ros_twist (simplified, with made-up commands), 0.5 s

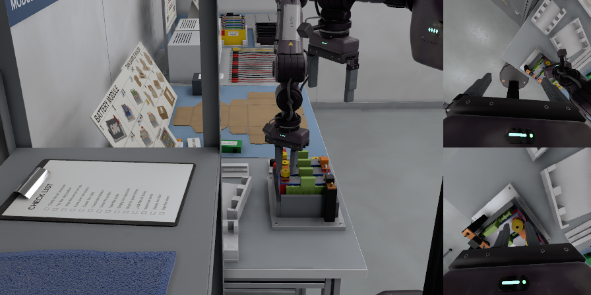R 481 -193 150, 0 0 -100, 41 -91 0, 32. L 511 -5 438, 0 0 -100, 0 -100 0, 110. Base. Camera 1296 849 829, -46 -78 -42, -86 51 -2

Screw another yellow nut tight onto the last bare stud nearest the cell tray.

right_twist: {linear: {x: 0.000, y: 0.000, z: -0.001}, angular: {x: 0.00, y: 0.00, z: 2.20}}
right_gripper: {position: 0.032}
left_twist: {linear: {x: 0.000, y: 0.000, z: 0.000}, angular: {x: 0.00, y: 0.00, z: 0.00}}
left_gripper: {position: 0.110}
cmd_vel: {linear: {x: 0.000, y: 0.000}, angular: {z: 0.000}}
